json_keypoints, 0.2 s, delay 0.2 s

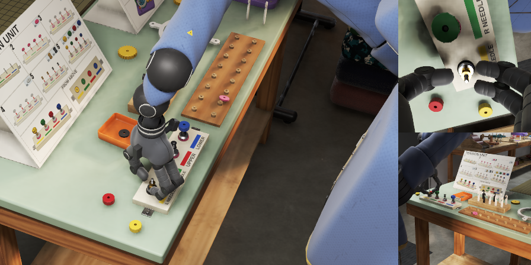R 539 238 901, 0 -1 -100, -99 16 0, 29, tips 0 -26 159, 15 24 161, -15 25 161. Base. Camera -86 1071 2071, 38 -62 -69, -82 -56 6
{"arm": {"points": [539.2, 239.0, 1020.8, 562.7, 234.2, 900.8, 514.7, 242.0, 900.9], "thumb": [0.0, -26.5, 158.7], "index": [15.2, 24.3, 160.7], "middle": [-15.2, 24.9, 160.6]}, "base": [0.0, 0.0, 0.000]}

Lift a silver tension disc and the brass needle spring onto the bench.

{"arm": {"points": [537.9, 238.7, 1004.2, 561.7, 234.6, 884.2, 513.8, 242.3, 884.2], "thumb": [0.0, -26.1, 158.7], "index": [15.2, 23.7, 160.6], "middle": [-15.2, 25.1, 160.5]}, "base": [0.0, 0.1, 0.000]}
